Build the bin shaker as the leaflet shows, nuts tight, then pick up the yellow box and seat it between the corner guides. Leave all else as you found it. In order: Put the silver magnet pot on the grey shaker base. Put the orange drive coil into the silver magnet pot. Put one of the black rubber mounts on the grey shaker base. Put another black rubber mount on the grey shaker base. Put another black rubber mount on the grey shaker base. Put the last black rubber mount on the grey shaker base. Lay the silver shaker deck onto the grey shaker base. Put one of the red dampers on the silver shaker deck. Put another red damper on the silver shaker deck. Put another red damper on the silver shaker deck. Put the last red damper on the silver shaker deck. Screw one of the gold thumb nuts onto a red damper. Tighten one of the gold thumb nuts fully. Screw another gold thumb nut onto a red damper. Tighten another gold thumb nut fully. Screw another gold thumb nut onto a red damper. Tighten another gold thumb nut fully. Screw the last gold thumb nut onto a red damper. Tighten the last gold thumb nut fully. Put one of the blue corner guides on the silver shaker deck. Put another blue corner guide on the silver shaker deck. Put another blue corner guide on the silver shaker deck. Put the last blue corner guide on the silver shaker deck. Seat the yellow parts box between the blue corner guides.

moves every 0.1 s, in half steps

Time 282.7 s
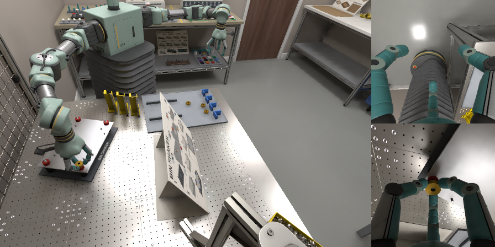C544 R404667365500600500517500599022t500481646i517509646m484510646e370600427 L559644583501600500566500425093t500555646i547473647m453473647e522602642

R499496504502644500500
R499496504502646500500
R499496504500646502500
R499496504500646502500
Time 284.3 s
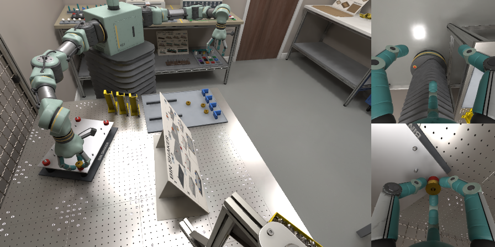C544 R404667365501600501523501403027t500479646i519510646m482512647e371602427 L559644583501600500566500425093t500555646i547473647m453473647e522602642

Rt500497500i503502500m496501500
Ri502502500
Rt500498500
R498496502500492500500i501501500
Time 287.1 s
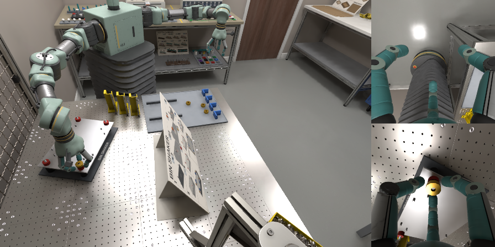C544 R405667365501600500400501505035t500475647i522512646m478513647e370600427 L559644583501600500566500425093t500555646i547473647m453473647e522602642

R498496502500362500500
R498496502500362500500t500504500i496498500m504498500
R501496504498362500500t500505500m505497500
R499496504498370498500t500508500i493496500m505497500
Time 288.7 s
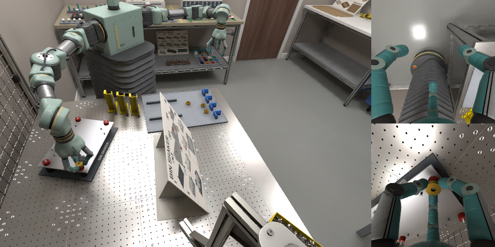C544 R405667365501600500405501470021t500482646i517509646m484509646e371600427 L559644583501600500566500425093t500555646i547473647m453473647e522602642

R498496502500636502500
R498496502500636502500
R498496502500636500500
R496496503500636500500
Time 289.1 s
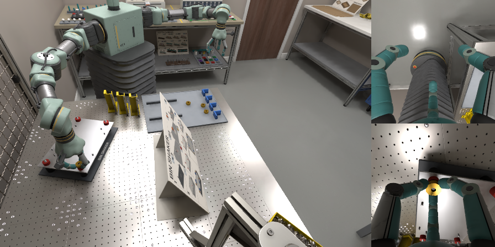C544 R405667365500600500411500546020t500482646i517509646m484509646e371600427 L559644583501600500566500425093t500555646i547473647m453473647e522602642

R497496505500636500500
R497496505502638500500
R497496505500638500500
R497496505502638500500
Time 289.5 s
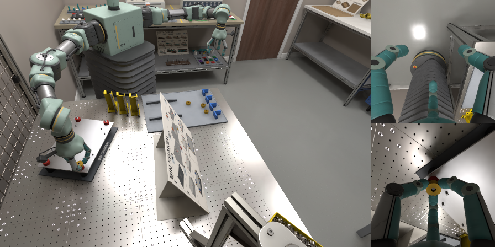C544 R405667365501600500479501598020t500482646i517509646m484509646e370600427 L559644583501600500566500425093t500555646i547473647m453473647e522602642

R499496504502636502500
R499496504502636502500
R499496504500636502500
R499494504500634500500
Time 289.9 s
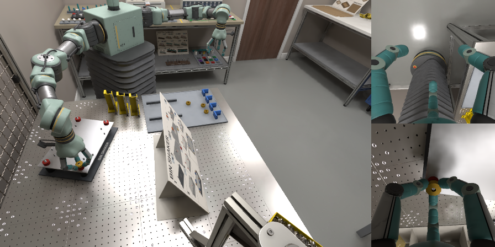C544 R405667365500600500554500584020t500482646i517509646m484509646e371601427 L559644583501600500566500425093t500555646i547473647m453473647e522602642

R499494504500616500500
R499496504500598500500
R499496504500584500500
R499494504500578500500
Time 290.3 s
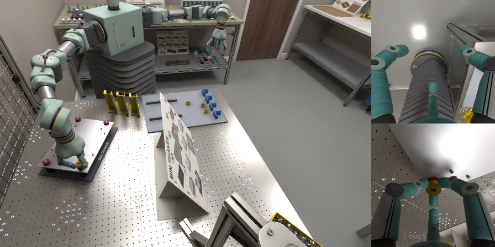C544 R404667365500600500588500547020t500482646i517508646m485510646e371601427 L559644583501600500566500425093t500555646i547473647m453473647e522602642

R499494504502576500500
R499494504502574500500i469485479m527481480
R499494506500574500500
R499494506500574500500
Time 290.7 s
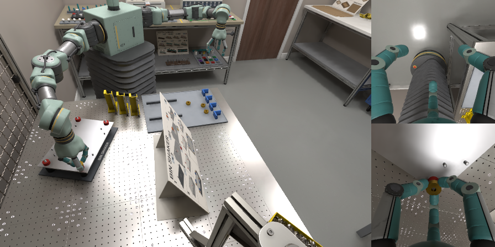C544 R404667365500600501600500500020t500482646i518507646m486511646e371602427 L559644583501600500566500425093t500555646i547473647m453473647e522602642

R499494506500574500500
R499494506500576500500i468487479m525479480
R499494506500576500500
R501494506500572500500i467490479m524477480
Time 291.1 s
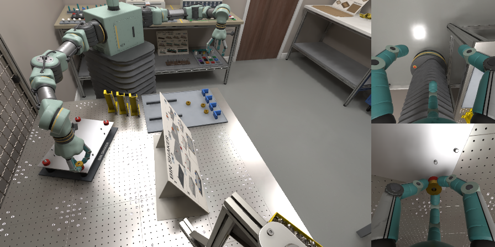C544 R404667365500600501591500459021t500482646i519505646m487513646e371602427 L559644583501600500566500425093t500555646i547473647m453473647e522602642

R501494506500552500500
Rt501523487i467493479m523473479
hold
Rt501523487i466496480m521470479
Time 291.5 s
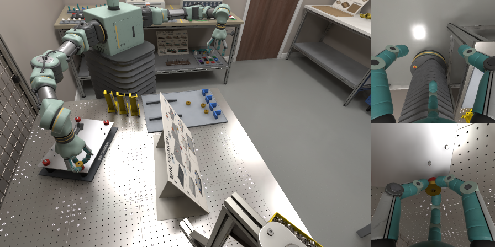C544 R405667365500600501583500444020t500482646i517503645m487514646e371603427 L559644583501600500566500425093t500555646i547473647m453473647e522602642

hold
Rt501523486i466498480m521469478
R498494502500514500500t501523486m520468478
R498494502500538500500t501523487i465499480m520467478
R498494502500546500500t501524486i465500480
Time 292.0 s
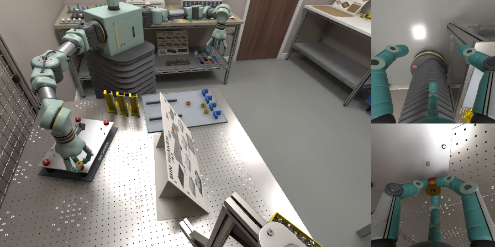C544 R405667365500600501577501436020t500482646i517503645m487514646e371603427 L559644583501600500566500425093t500555646i547473647m453473647e522602642

R498494502500536500500t501524486m520466477
Rt501523487i465501481
Rt501524486i465502480m520465476
R500494498t501521488i464501479m528483480
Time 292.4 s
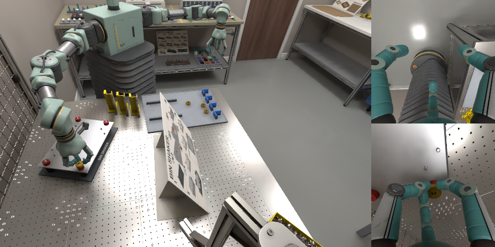C544 R405667367500600502569501428013t500488643i510507644m489486636e370603427 L559644584501600500566500425093t500555646i547473647m453473647e522602641

Rt500520489i474485480m523507491
hold
R497502496500500500500
Ri478492485m524506490
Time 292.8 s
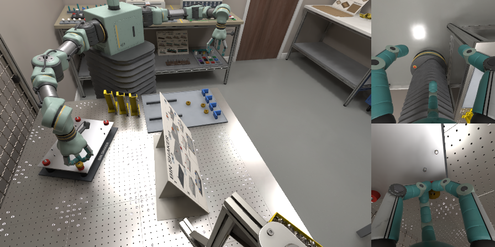C544 R405667368500600502569501427007t500489643i508500641m489487637e371603427 L559644584501600500566500425093t500555646i547473647m453473647e523602641

hold
Rt500518489
hold
R494504491498496500500t500512494i486495491m517501493
R493502485496486499500t500503499i497498498m504500499
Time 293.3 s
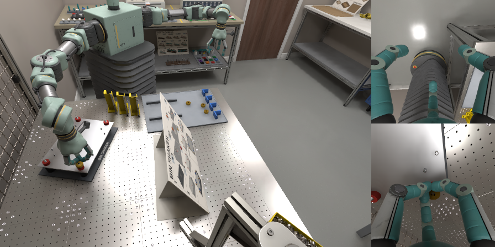C544 R405667368500600503569502427006t500490643i507500641m490487638e370603427 L559644584501600500566500425093t500555646i547473647m453473647e523602641

R490500480496478499500t500498500i501500500m498501500
R490500482496476499500t500497499i502502500m497503500
R491492487498478500500t500498499i502503500m496505501
R497474496498482500500t500498499i503505501m493507503
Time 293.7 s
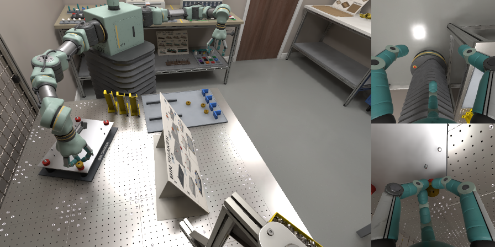C544 R405666366501600501576500435018t500482645i513499642m486486637e371602427 L559644584501600500566500425093t500555646i547473647m453473647e522602641

R511458512498476500500t500492500i509510503m489519507
R540458549500456500500t500490501i511512504m487519508
R565470583500434500500t500493502i508510503m493515506
R582484608500418500500i503505502m499510503
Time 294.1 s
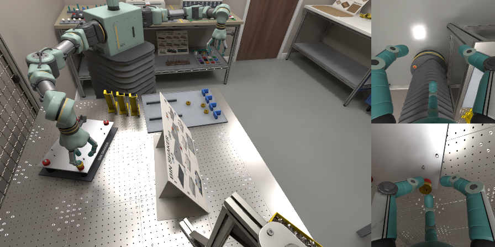C544 R410661371500600501588500453037t500473646i523511646m474506646e367599427 L559644583501600500566500425093t500555646i547473647m453473647e522602641

R591496615500412500500m502506501
R593506614500412500500m502504500
R593512614500412500500
R593514614500412498500
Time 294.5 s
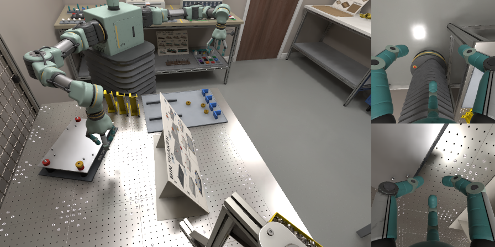C544 R424661387499600500600501496037t500473647i523513647m477512646e367598427 L559644583501600500566500425093t500555646i547473647m453473647e522602642

R591514615502410498500
R591514615502410498500
R591514613502410500500e567496501
R593514612500412500500e576496504
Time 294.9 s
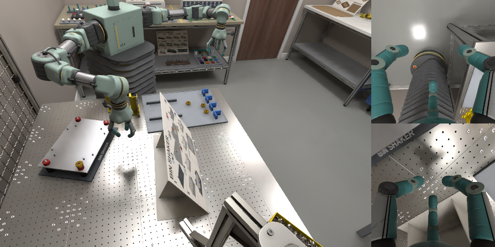C544 R442664408500600500586500552037t500473647i523513647m477513646e374598427 L559644583501600500566500425093t500555646i547473647m453473647e522602642

R593516612500412500500e583498506
R593516612500412498500e594496510
R591516613502412498500e594500514
R591516613502412498500
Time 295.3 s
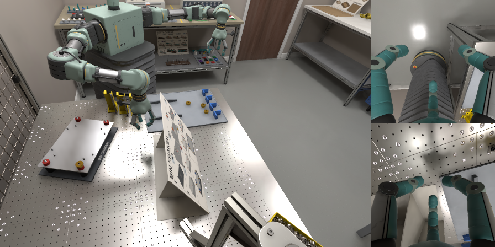C544 R456667424500600500555500584037t500473647i523513647m477513646e388597428 L559644583501600500566500425093t500555646i547473647m453473647e522602642

R591516613500412500500
R591516613500410500500
R591516611500410498500
R591516611500412498500
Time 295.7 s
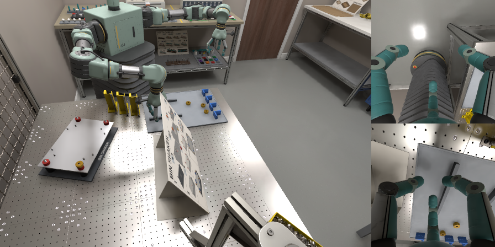C544 R472670442500600500506500600037t500473647i523513647m477513646e406598432 L559644583501600500566500425093t500555646i547473647m453473647e522602642

R591514611500412498500
R591514613500412500500
R591512613502412500500
R593512612502412498500
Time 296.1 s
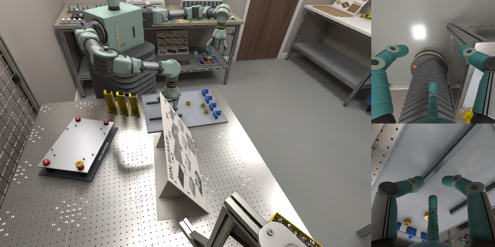C544 R490673462499600500451500587037t500473647i523513647m477513646e425598442 L559644584501600500566500425093t500555646i547473647m453473647e522602642

R593510610502412498500
R590508609500412498500
R583504604500416498500
R568502587500432498500
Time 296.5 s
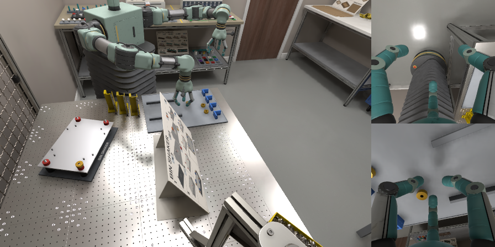C544 R505675478500600500418499558037t500473647i523513647m477513646e442599456 L559644584501600500566500425093t500555646i547473647m453473647e522602642

R549500562500450498500
R525498534500472498500
hold
hold
